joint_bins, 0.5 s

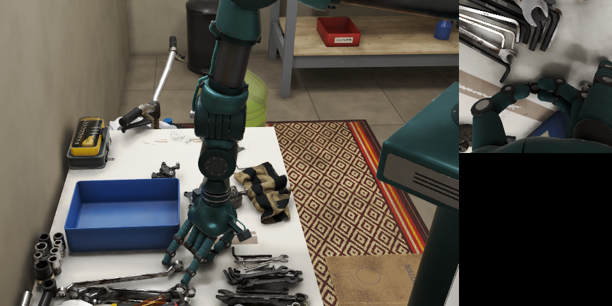R joints -36 76 102 -3 -1 -44, 426 320 3, 1 7 -100, 17 98 7, 10, tips 0 -18 129, 35 94 137, 12 11 131, -12 11 131, -35 94 136. Camera -142 942 824, 54 -64 -55, -76 -65 2

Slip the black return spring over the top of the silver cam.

130 112 141 128 130 137 0 128 128 128 128 128 128 128 128 128 128 128 128 128 123 132
